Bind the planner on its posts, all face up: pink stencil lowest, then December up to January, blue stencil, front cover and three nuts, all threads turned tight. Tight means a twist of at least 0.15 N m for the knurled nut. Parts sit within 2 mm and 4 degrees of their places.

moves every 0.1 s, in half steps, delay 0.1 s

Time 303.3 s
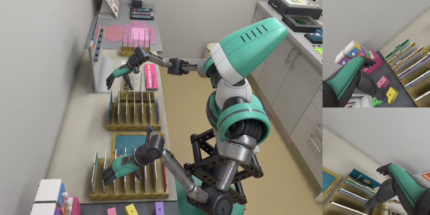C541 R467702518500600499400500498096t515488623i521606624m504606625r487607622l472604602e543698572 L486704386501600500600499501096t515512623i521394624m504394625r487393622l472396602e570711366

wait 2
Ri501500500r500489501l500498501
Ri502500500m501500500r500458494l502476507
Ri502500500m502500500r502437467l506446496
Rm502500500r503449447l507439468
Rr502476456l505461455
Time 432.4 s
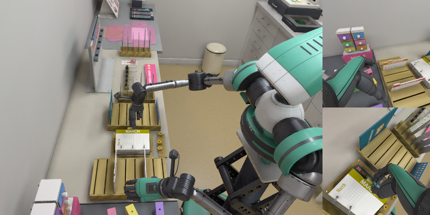C541 R488736484507585448476552582013t515533624i524561626m506561625r490540561l479539555e568688525 L505707383492583555599500515096t515512623i521394624m504394625r487393622l472396602e605711342

R500430496511466515500e499470521
R499428491512466513500r500500502e496472516
R495440473512466513500
R490456453511466515500
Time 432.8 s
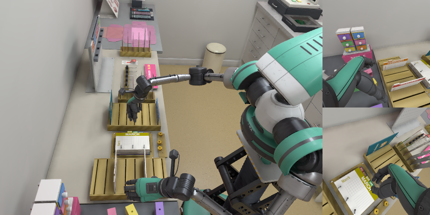C541 R487721483510591461447538576013t515533624i524561626m506561625r490540566l478539559e567681529 L505707383492583555599500515096t515512623i521394624m504394625r487393622l472396602e605711342

R485478426512466513500
R482492406512466513500
R480498396511466515500
R480498394511466515500
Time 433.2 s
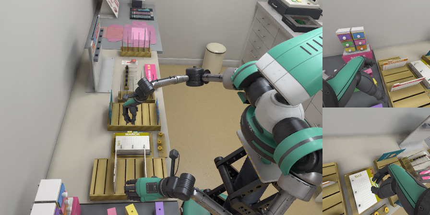C541 R484717466509596472426525562013t515533624i524561626m506561625r490541566l479539559e560682520 L505707383491583555599500515096t515512623i521394624m504394625r487393622l472396602e605711342

R481500397511468515500
R480498396511468515500e471494436
R480500396511466515500e474490434
R480500396513466516500e476490433
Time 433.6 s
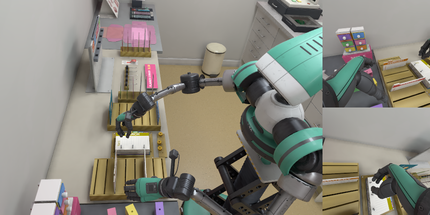C541 R479717444504598483410511543013t515533624i524561626m506561625r490541566l479539559e554681505 L505707383491583555599500515096t515512623i521394624m504394625r487393622l472396602e605711342

R481500397511466515500e481492431
R482500401511466515500e485492432
R486498420511466515500e491492450
R492504441511468515500e496496471
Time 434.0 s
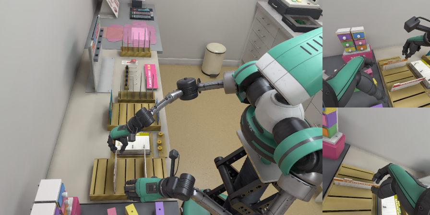C541 R475717422496600493402498518013t515533624i524561626m506561625r490541566l479539559e550679491 L505707383491583555599500515096t515512623i521394624m504394625r487393622l472396602e605711342

R497508469510470514500
R500516489508472514500
R502518501505480508500
R501512503502490505500
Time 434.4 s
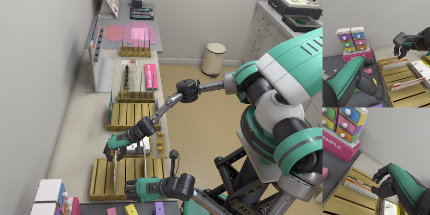C541 R474719416487599499401487496013t515533624i524561626m506561625r490541566l479539559e550680491 L505707383491583555599500515096t515512623i521394624m504394625r487393622l472396602e605711342

hold
hold
hold
hold
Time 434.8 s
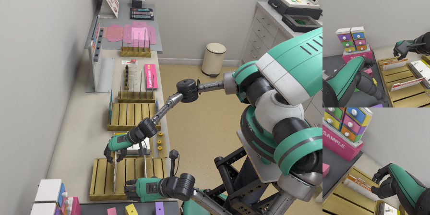C541 R474720416486599499401486493013t515533624i524561626m506561625r490541566l479539559e551680492 L505707383492583555599500515096t515512623i521394624m504394625r487393622l472396602e605711342

R500510500
R500522500
R501536503
R501542503t500503500i500496500m500497500
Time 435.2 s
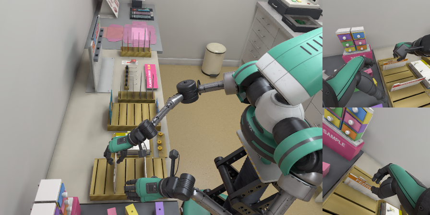C541 R474725416486599499401486493013t515533624i524561626m506561625r490541566l479539559e551682492 L505707383492583555599500515096t515512623i521394624m504394625r487393622l472396602e605711342

R499538502t500505500i500494500m500495500
R499528502i500494499
R500514500t500505500i500493499m500495500
Rt500504500m500495500
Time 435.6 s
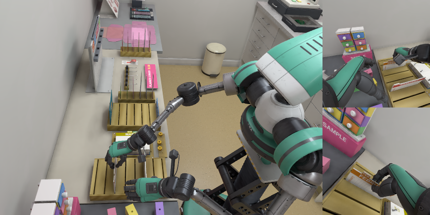C541 R473731417486599499401486493002t515538625i524554625m506556625r490541566l479539559e552684491 L505707383492583555599500515096t515512623i521394624m504394625r487393622l472396602e605711342

Rt501500500i500501500m500495500
Rt501504498i499498499m500499499
Rt502511496i499495498m499497498r500500498l500500499
Rt502518493i498492497m499495496r500500497l501500497
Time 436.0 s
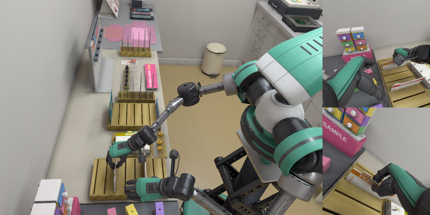C541 R474731417486599499401486493000t515539624i524553625m506554625r490541566l478539559e552684491 L505707383491583555599500515096t515512623i521394624m504394625r487393622l472396602e605711342

R500496500t502518494i498492497m499493496
R500490500i498492497r500500497
R499472502t502516494r500500497l500500498
R499452502l500500498e492478505
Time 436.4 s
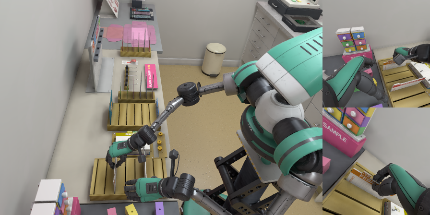C541 R474729417486599499401486493000t515540624i524553625m506554625r491540562l479540556e552684492 L505707383492583555599500515096t515512623i521394624m504394625r487393622l472396602e605711342

R500430500i498491496r499500497l500500498e487468506
R500416500499502497500l500501498
R500410500495512492500r500501497l500501498
R499410502490520488500
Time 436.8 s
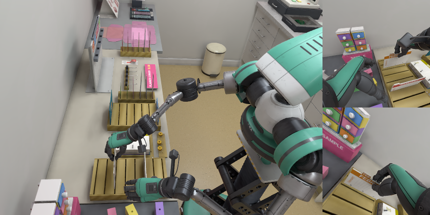C541 R473712417489599497401488497000t515540624i524553625m506554625r490541559l478540553e549677492 L505707383492583555599500515096t515512623i521394624m504394625r487393622l472396602e605711342

R500422506487526484500r500501498l500501498
R502436518486530482500
R508458540486530482500
R513480563486530482500r500501499e503496537
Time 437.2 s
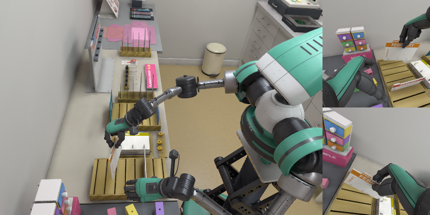C541 R475698421500599488402502519000t515540624i524553625m506554625r490541557l478541551e548672490 L505707383491583555599500515096t515512623i521394624m504394625r487393622l472396602e605711342

R518494577484530481500e507504554
R519498584484530481500
R520500587484530481500
R520500587486530482500
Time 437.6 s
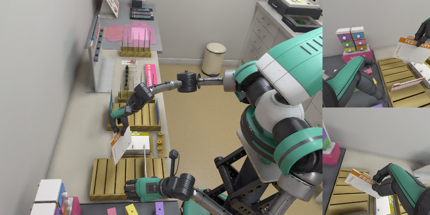C541 R478697436508597476409517537000t515540624i524553625m506554625r490542556l478541551e549673500 L505707383492583555599500515096t515512623i521394624m504394625r487393622l472396602e605711342

R522502588486530480500
R522502588484530479500
R520502587484530481500
R521500585486530482500e526502555
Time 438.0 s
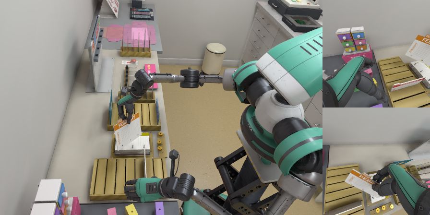C541 R484697456515590460425536555000t515540624i524553625m506554625r490542556l478541551e556677515 L505707383492583555599500515096t515512623i521394624m504394625r487393622l472396602e605711342

R521500581486530482500
R519500569486530482500
R512502547484530479500
R505506526484530481500e507494511
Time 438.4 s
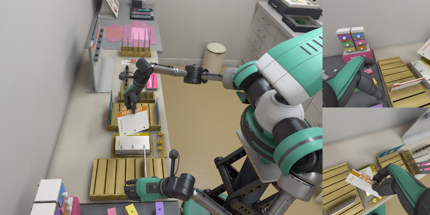C541 R488697471516583446445553565000t515540624i524553625m506554625r490542556l478541551e560677523 L505707383491583555599500515096t515512623i521394624m504394625r487393622l472396602e605711342

R502516511486528482500e505492510
R500530504486530482500e505504504
R501550503486530482500e506520500
R501564503484530481500
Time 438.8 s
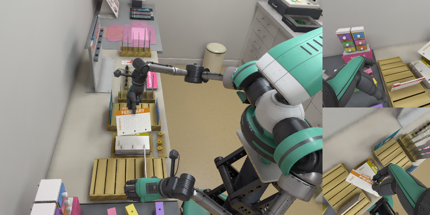C541 R488704472513574434469567568000t515540624i524553625m506554625r490542556l478541551e562678524 L505707383491583555599500515096t515512623i521394624m504394625r487393622l472396602e605711342

R501570503484530481500
R502564501485528484500
R502548501490522488500
R501530503493514491500
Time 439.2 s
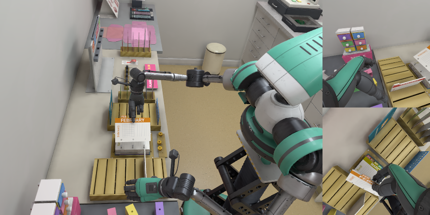C541 R488717472507564424492577564000t515540624i524553625m506554625r490542556l478541551e564684524 L505707383491583555599500515096t515512623i521394624m504394625r487393622l472396602e605711342

R502514501497508497500
hold
R500500500500500500500
hold
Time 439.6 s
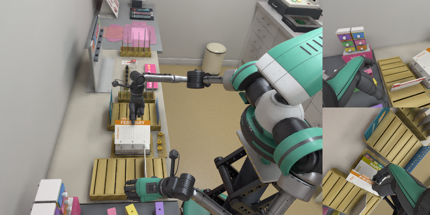C541 R488719472506563423495578563000t515540624i524553625m506554625r490542556l478541551e565685524 L505707383491583555599500515096t515512623i521394624m504394625r487393622l472396602e605711342

hold
R502506501
R502516501501502498500
R501532503500504496500
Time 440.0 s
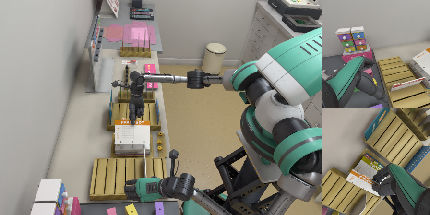C541 R488721472506563423496578563000t515540624i524553625m506554625r490542556l478541551e565686524 L505707383492583555599500515096t515512623i521394624m504394625r487393622l472396602e605711342

R500546504500504496500
R500548511
R500546517
R500538517
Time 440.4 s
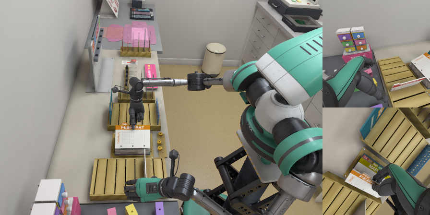C541 R488731474506563422499578563000t515540624i524553625m506554625r490542556l478541551e567689524 L505707383492583555599500515096t515512623i521394624m504394625r487393622l472396602e605711342

R499530515
R499522508
R500516504
hold
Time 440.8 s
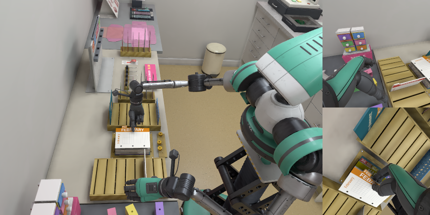C541 R488736476506563422499578563000t515540624i524553625m506554625r490542556l478541551e568690524 L505707383491583555599500515096t515512623i521394624m504394625r487393622l472396602e605711342

hold
Rt501515494i497490496r499501499
R499500502
hold
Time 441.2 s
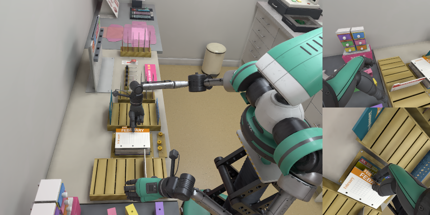C541 R488737476506563422499578563000t514540624i523553625m506554625r490543556l478541551e568690524 L505707383491583555599500515096t515512623i521394624m504394625r487393622l472396602e605711342

hold
R500498504
R501498509500502500500
R500500511
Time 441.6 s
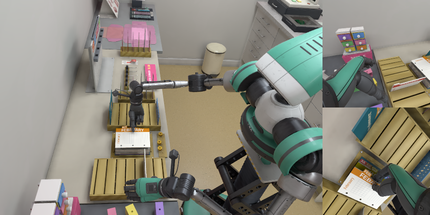C541 R488736477505563422499578563000t514540624i523553625m506554625r490543556l478541551e568690524 L505707383492583555599500515096t515512623i521394624m504394625r487393622l472396602e605711342

R500500506
R499502504
R499504504
hold
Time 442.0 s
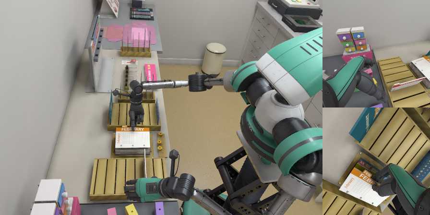C541 R488737478505563422499578563000t514540624i523553625m506554625r490543556l478541551e568690524 L505707383491583555599500515096t515512623i521394624m504394625r487393622l472396602e605711342

R501502503
hold
hold
R500500500t502512496i499493498m500495498
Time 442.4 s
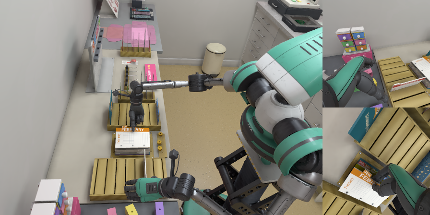C541 R488738478505563422499578563000t514540624i523553625m506554625r490543556l478541551e568690524 L505707383492583555599500515096t515512623i521394624m504394625r487393622l472396602e605711342

R500502500t501504499i500498499m500498499
R500502500503500499500t500499500i500501500m500501500
R499500502506500500500t500499500m500501500
R499496508519500501500t500498500i499501500m500502500
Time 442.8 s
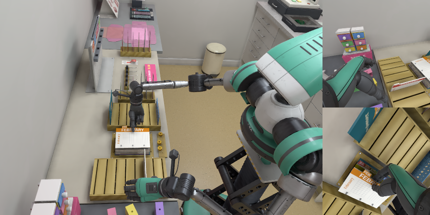C541 R488738479505564424500576564002t514538624i524555626m506556625r490543556l478541551e568690524 L505707383492583555599500515096t515512623i521394624m504394625r487393622l472396602e605711342

R499492513531498503500t500498500i499502500m500502500
R499490515536494507500t500496500i500505500m500504500r500499501l500499501
R499492519533488508500t501496500i500506500r500499502l500499504
R499488515525478512500m500503500r500498506l500499503
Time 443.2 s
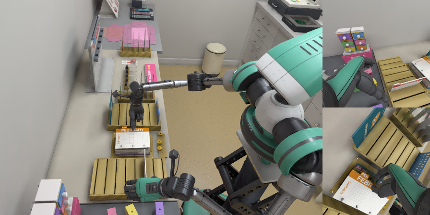C541 R487737483505581442493559581010t514534624i523559625m506559625r490542557l478541552e566688524 L505707383492583555599500515096t515512623i521394624m504394625r487393622l472396602e605711342

R499482508517470513500t501499500i501502500r500499504l501499506e503482516
R499462504514468514500
R500442500512468513500r501498503l501499504
R501432496512466513500r501498503
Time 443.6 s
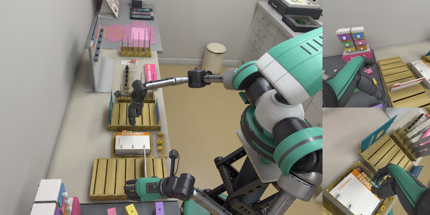C541 R487730484508588453468547583013t515533624i524561625m506561625r490540562l478539558e566683527 L505707383492583555599500515096t515512623i521394624m504394625r487393622l472396602e605711342

R501430492512466513500r500499503
R507444475512466513500
R514462452510466514500r500501501
R521480429511466515500r500501501
